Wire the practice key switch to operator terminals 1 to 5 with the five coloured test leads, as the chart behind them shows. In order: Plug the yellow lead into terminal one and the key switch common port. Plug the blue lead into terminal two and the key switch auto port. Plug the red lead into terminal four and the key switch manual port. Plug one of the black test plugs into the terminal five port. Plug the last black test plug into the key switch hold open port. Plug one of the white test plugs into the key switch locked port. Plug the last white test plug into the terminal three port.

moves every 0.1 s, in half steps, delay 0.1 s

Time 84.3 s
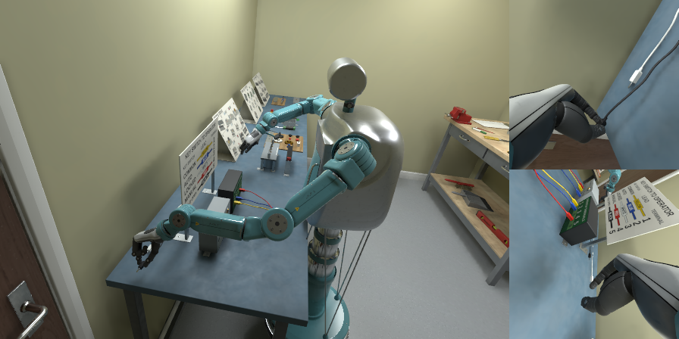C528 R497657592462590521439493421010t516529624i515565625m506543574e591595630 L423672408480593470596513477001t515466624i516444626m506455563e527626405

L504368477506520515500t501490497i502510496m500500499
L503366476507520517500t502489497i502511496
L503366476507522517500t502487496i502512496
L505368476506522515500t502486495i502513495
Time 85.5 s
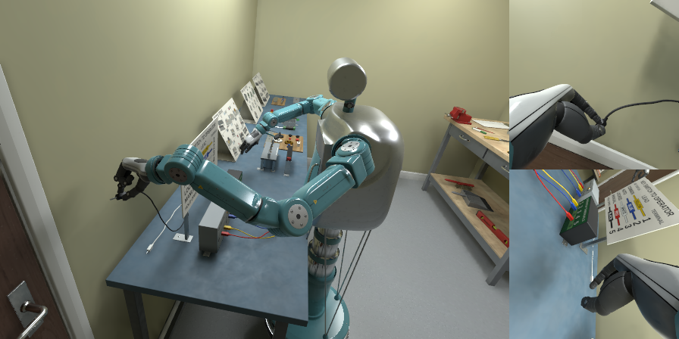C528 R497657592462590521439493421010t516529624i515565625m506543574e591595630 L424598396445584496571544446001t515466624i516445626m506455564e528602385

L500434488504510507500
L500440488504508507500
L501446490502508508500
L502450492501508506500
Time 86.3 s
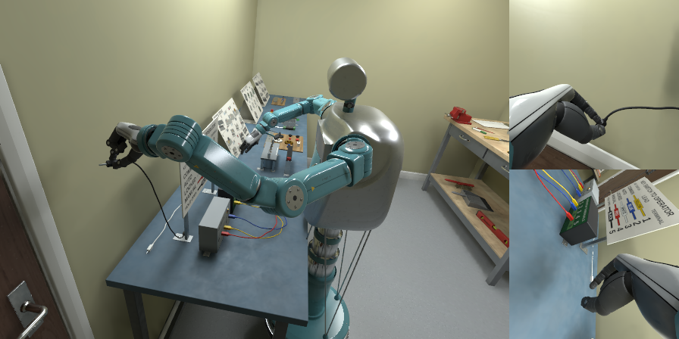C528 R497657592462590521439493421010t516529624i515565625m506543574e591595630 L425574393437577507558553439001t515466624i516445626m506455565e523589388

L529466498501510502500
L535472501498514501500
L548482503496516500500e517494477
L558488506495518498500
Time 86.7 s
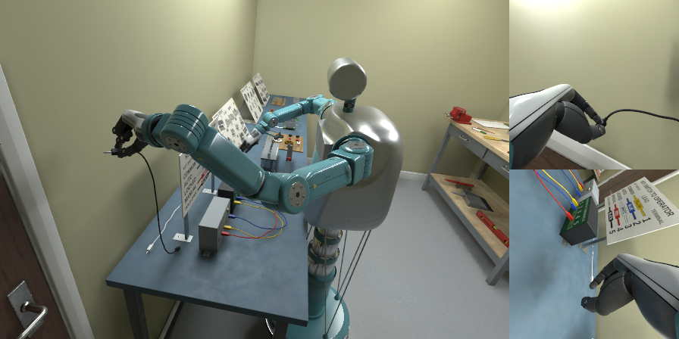C528 R497657592462590521439493421010t516529624i515565625m506543574e591595630 L430566392436576512552555435001t514466624i516445626m506455565e524586387

L568496508495518496500t501492498
L570498511495518496500t501491498i501508498
L570502511495518496500t501490497i501509497m500500499
L572502510495518496500t502489497i502511496
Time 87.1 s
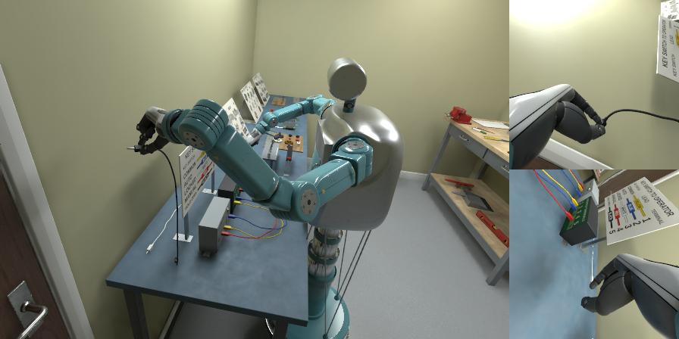C528 R497657592462590521439493421010t516529624i515565625m506543574e591595630 L443565394438577517544552427001t514466624i516444626m506455565e530588381

L574500509495518496500t502488496i502513495
L573500512495518496500t502486496i502513495m500500499
L573500512495518496500
L572500510495520496500
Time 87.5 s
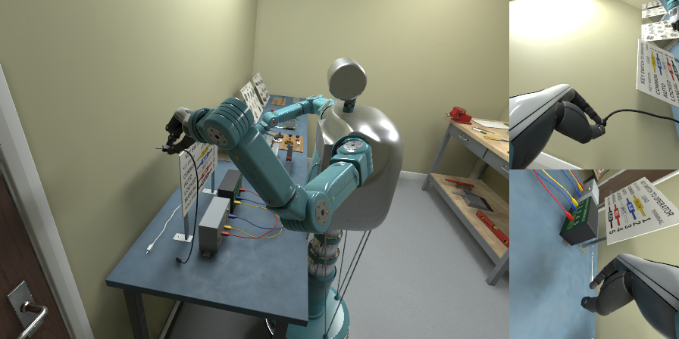C528 R497657592462590521439493421010t516529624i515565625m506543574e591595630 L459565397442579521536548420000t514466624i516445626m506455564e536591375

L572500510496520497500
L572500510496518497500
L570500511495518496500
L566500511495516496500
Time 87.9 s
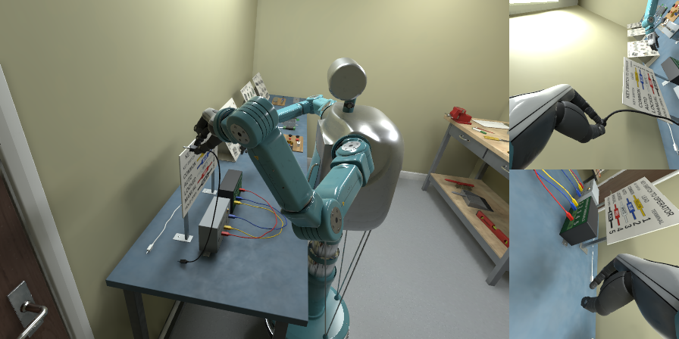C528 R497657592462590521439493421010t516529624i515565625m506543574e591595630 L474565399447581526526544414000t514465624i516445626m506455563e543593371

L556500510495514496500
L542500506496512497500e519496489
L523500504
Lt502491497i502509497m500500499
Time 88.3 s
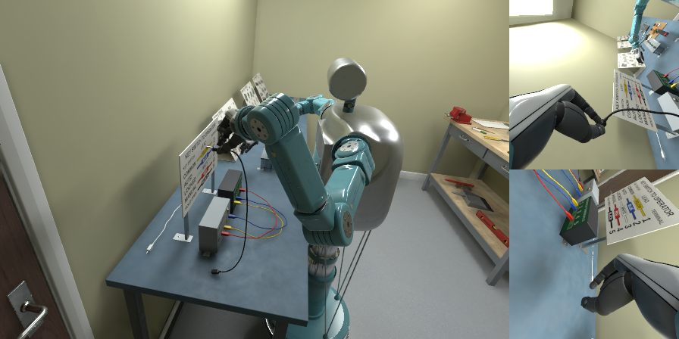C528 R497657592462590521439493421010t516529624i515565625m506543574e591595630 L486565401451583528518541410000t514465624i516445626m506455563e548593369

Lt502494498i501506498
L500500500m500500501
hold
Lt501493498m500500502
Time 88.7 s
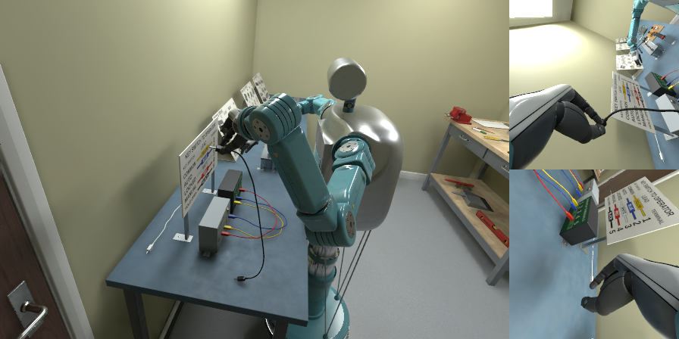C528 R497657592462590521439493421010t516529624i515565625m506543574e591595630 L486565401451583528517541410001t515466624i516445626m507455563e549593368

hold
hold
hold
hold
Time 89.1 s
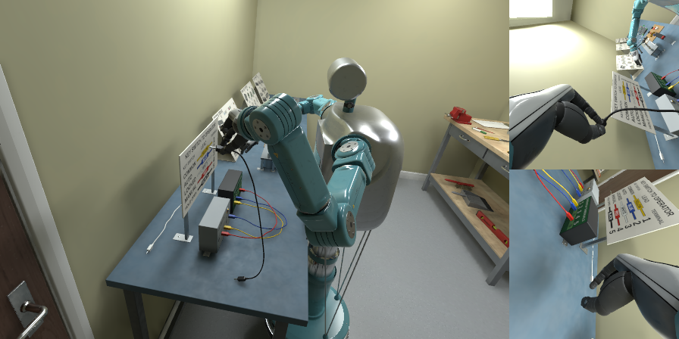C528 R497657592462590521439493421010t516529624i515565625m506543574e591595630 L487565401451583528517541410001t515466624i516445626m507455565e549593368

hold
hold
hold
hold
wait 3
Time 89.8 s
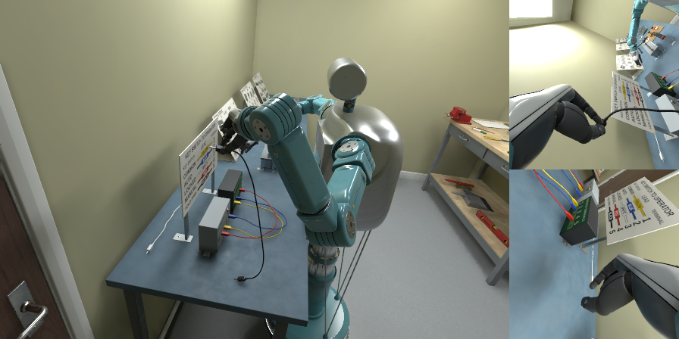C528 R497657592462590521439493421010t516529624i515565625m506543574e591595630 L487565401451583528517541410001t515466624i516445626m507455565e549593368

hold
hold
hold
hold
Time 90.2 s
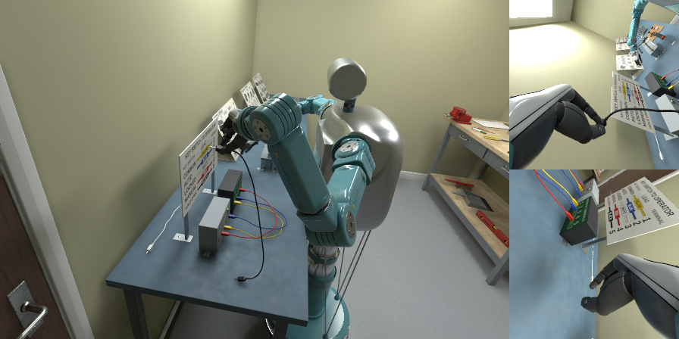C528 R497657592462590521439493421010t516529624i515565625m506543574e591595630 L487565401451583528517541410001t515466624i516445626m507455565e549593368

hold
hold
hold
hold
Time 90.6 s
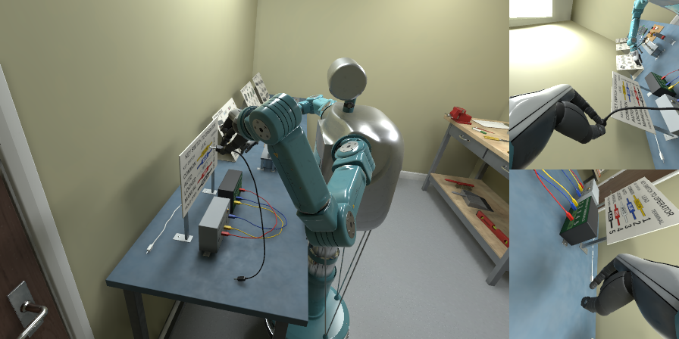C528 R497657592462590521439493421010t516529624i515565625m506543574e591595630 L487565401451583528517541410001t515466624i516445626m507455565e549593368

hold
hold
hold
hold
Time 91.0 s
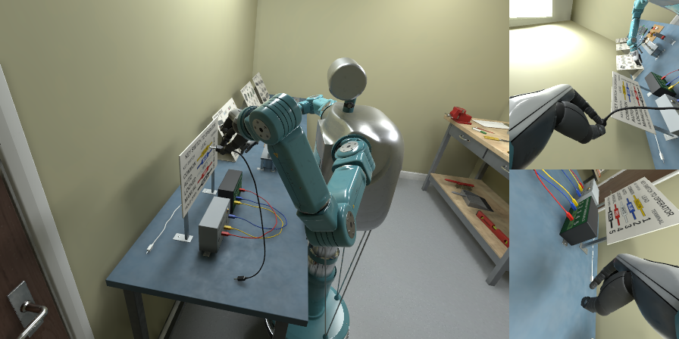C528 R497657592462590521439493421010t516529624i515565625m506543574e591595630 L487565401451583528517541410001t515466624i516445626m507455565e549593368

hold
L504506520498502497500
L511516544494504494500
L516526571492508490500
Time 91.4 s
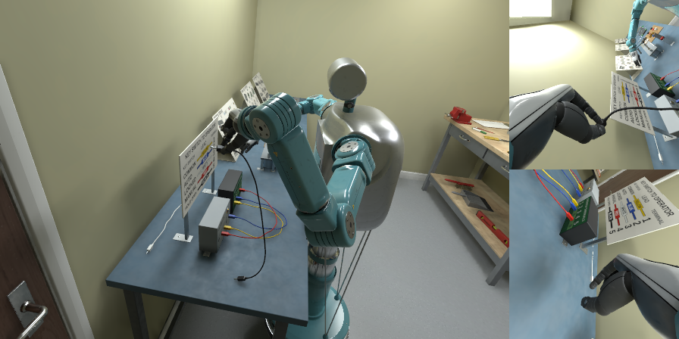C528 R497657592462590521439493421010t516529624i515565625m506543574e591595630 L487566404453584528517540410001t515466624i516445626m507455565e549593368

L521532591491510489500
L523538608490510487500t501491497i501508497
L527540618490512485500t501490497i502510497m500500499
L528542621488512486500t501489497i502511496
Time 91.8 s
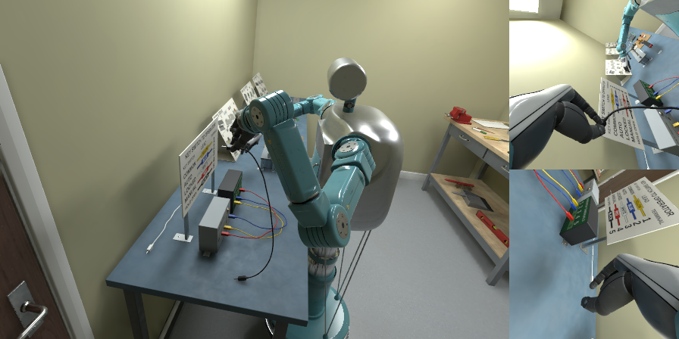C528 R497657592462590521439493421010t516529624i515565625m506543574e591595630 L492573423462589524514532406001t515466624i516445626m507455565e546596370

L528544624488512486500t501488496i502512495m500500498
L528544624490512485500t502486496i502513495
L529544626489512483500
L528548624489512483500
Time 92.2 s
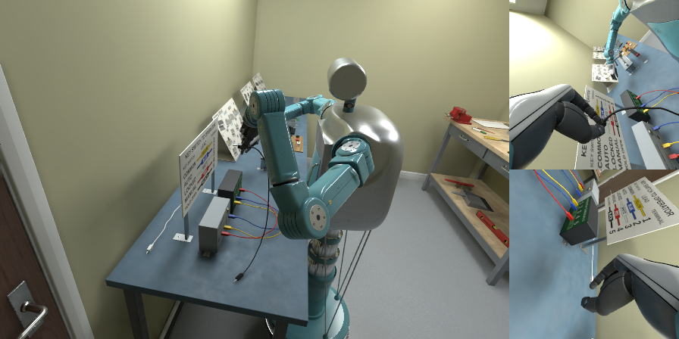C528 R497657592462590521439493421010t516529624i515565625m506543574e591595630 L498582448473595519509522403000t514465624i516445626m507455563e536597377

L527552622489512483500t502487496
L525558619490514485500
L524564617488514486500
L524572613490512490500
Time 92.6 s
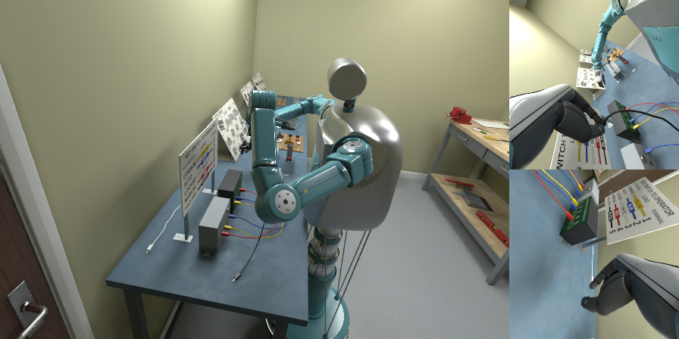C528 R497657592462590521439493421010t516529624i515565625m506543574e591595630 L504594473485598512502512401000t514465624i517444626m507455563e522598392

L523578608493510495500
L522584602497508504500
L520590599501506511500
L519596592502506512500
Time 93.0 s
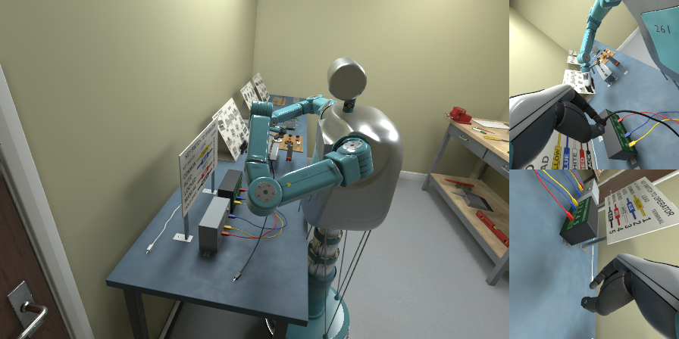C528 R497657592462590521439493421010t516529624i515565625m506543574e591595630 L509610495488599507495507400000t514465624i517444626m507455563e514604408

L519600588502506512500
L516606583502506512500
L514610579503506514500
L513610577503506514500
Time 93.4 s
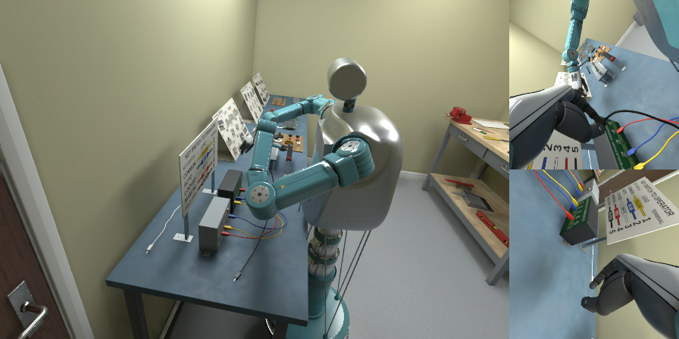C528 R497657592462590521439493421010t516529624i515565625m506543574e591595630 L512631512480598509490507401000t514465624i517444626m507455563e515616419

L515610576503504514500
L511610574501504513500
L507606567501506513500
L493598554501506511500
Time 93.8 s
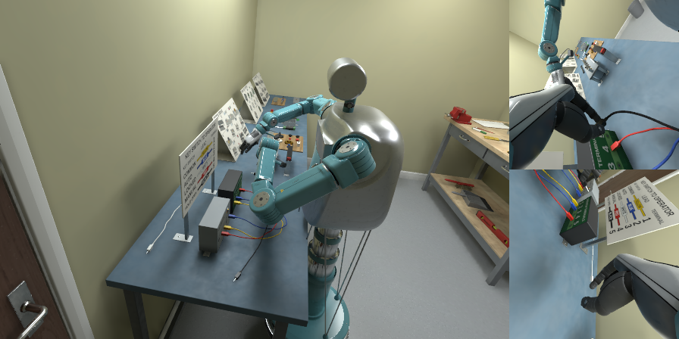C528 R497657592462590521439493421010t516529624i515565625m506543574e591595630 L515653528472595510486507401000t514465624i517444626m507455563e520628430

L483590539502504508500
R500500500 L472576524
L468560513
L472544507
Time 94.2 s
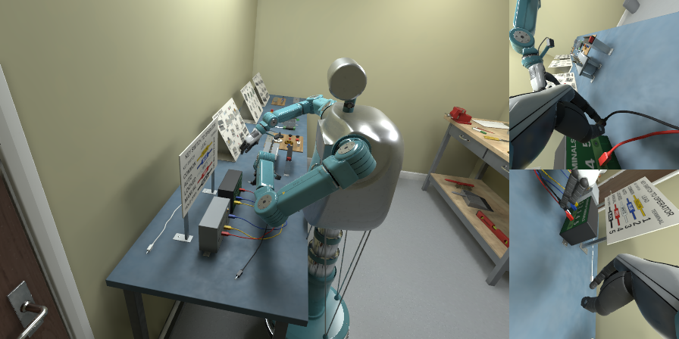C528 R497657592462590521439493421010t516529624i515565625m506543574e591595630 L511670535468594512484507402000t514465624i517444626m507455563e524634435

L481530503t503489497i501512496
L489516501t503493498i501508498
L496506500t503494498i501506498m500500501
hold
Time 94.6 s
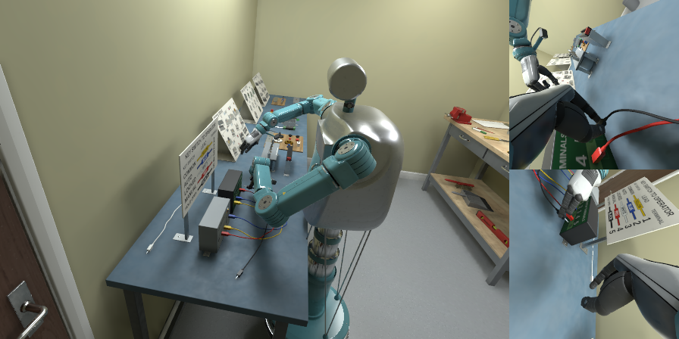C528 R497657592462590521439493421010t516529624i515565625m506543574e591595631 L508676536468594512484507402001t515465624i516444626m507455563e525635436

Lm500500502
Lt501494498
hold
hold
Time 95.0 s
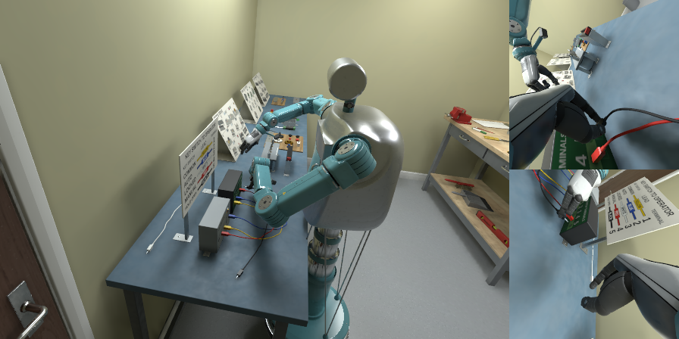C528 R497657592462590521439493421010t516529624i515565625m506543574e591595631 L507676536468594512484507402001t515466624i516444626m507455565e525635436

hold
hold
hold
hold
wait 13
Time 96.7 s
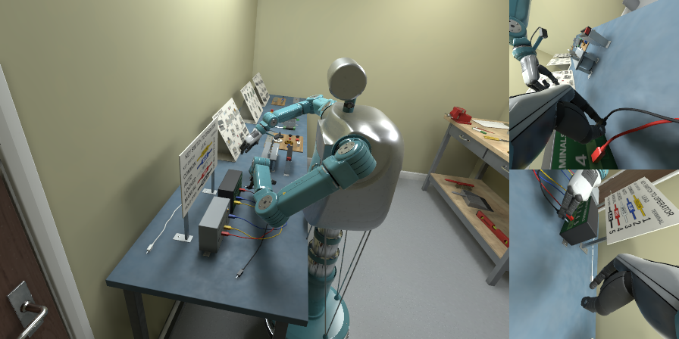C528 R497657592462590521439493421010t516529624i515565625m506543574e591595631 L507676536468594512484507402001t515466624i516444626m507455565e525635436

hold
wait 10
L497500502500498496500
L491500505499496494500
L487498505499498494500t500494499i501507498
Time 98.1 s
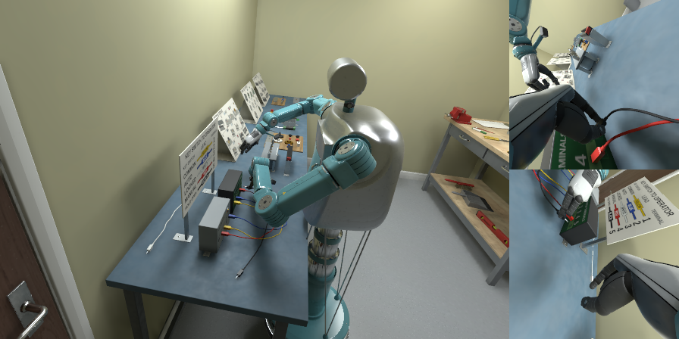C528 R497657592462590521439493421010t516529624i515565625m506543574e591595631 L507676536469594512485507401001t515466624i516444626m507455565e525635436

L489498504
L490498503
L492500502
L491500500500498500500
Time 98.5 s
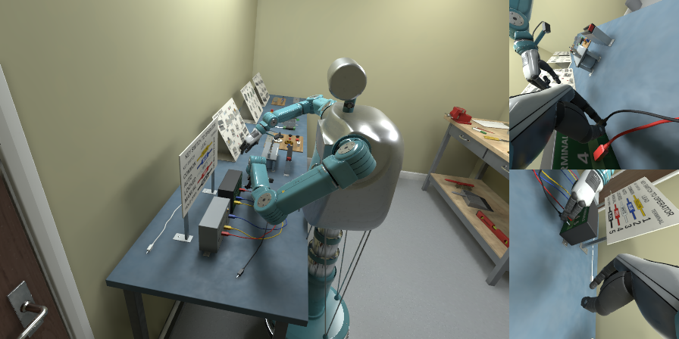C528 R497657592462590521439493421010t516529624i515565625m506543574e591595631 L505676537471595511485507401001t514466624i516445626m507455565e524634438

L491500500
L492500502
L494500501
hold
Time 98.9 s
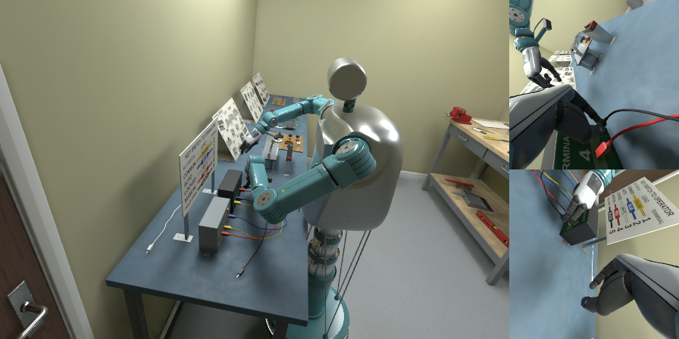C528 R497657592462590521439493421010t516529624i515565625m506543574e591595631 L503676537471595511486507401001t515466624i516445626m507455565e524634438

Lt501492498
Lt501493498i501506498
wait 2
L497500502500498500500t501490497i501510497
L494500501499496498500t501486495i502513495
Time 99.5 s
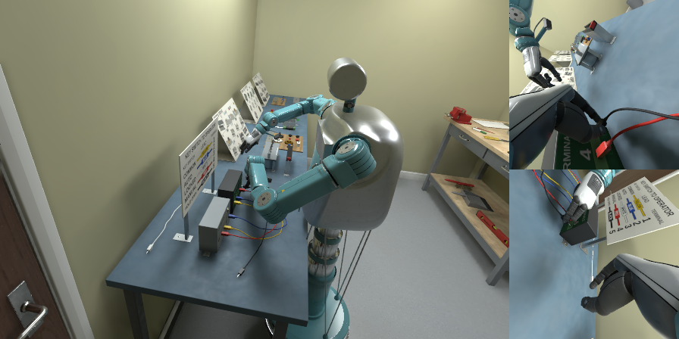C528 R497657592462590521439493421010t516529624i515565625m506543574e591595631 L503676537471595511486507401001t515466624i517445626m507455565e524634438

L492500502t501485495i502515494m500500499
L489500501t501482494i503517493
L489500501t502479492i504520491m500500498
L488500500t502477491i504522490
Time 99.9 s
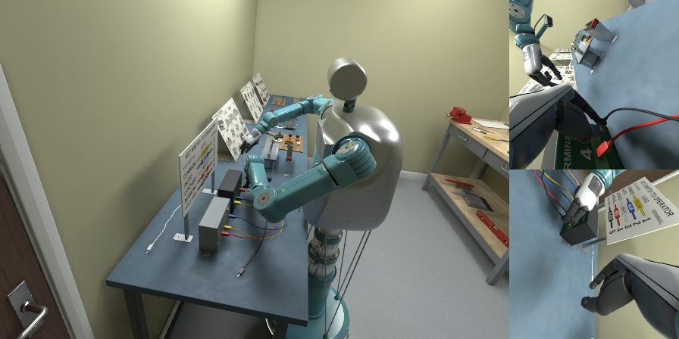C528 R497657592462590521439493421010t516529624i515565625m506543574e591595630 L502676538472595510488507401000t515465624i516445626m507455564e524633439

Lt503474489i505525488
Lt503472487i505527486
Lt503472488
Li505527486
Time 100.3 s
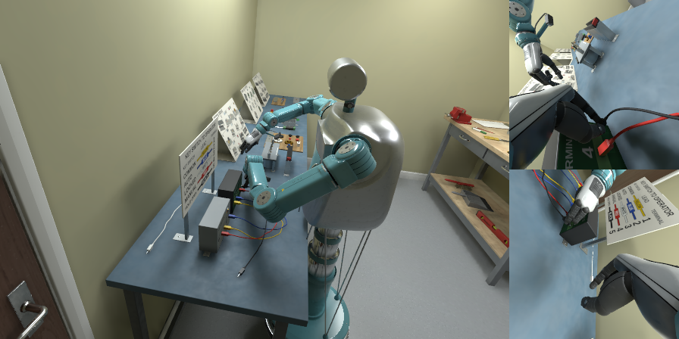C528 R497657592462590521439493421010t516529624i515565625m506543574e591595631 L501675538472595510488507401000t515465624i516445626m507455563e523633439

Lt503473488
L491502500t505464482i507535479
L487502501t505463480i507536477
L486500499501498502500t505462480i508537477
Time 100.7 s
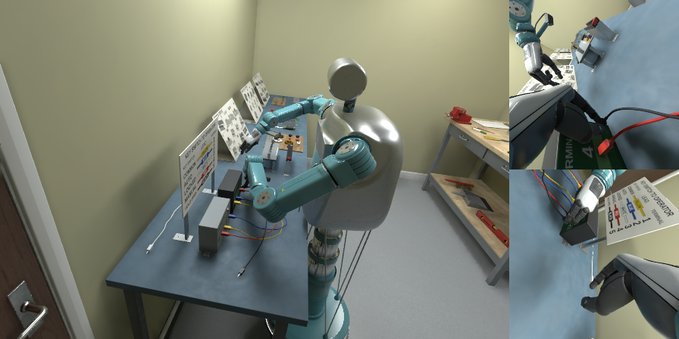C528 R497657592462590521439493421010t516529624i515565625m506543574e591595631 L501676538472595510488507401000t515465624i517446626m507455563e523633439

L486500499502498503500
L483502498
L481504499
L482504496
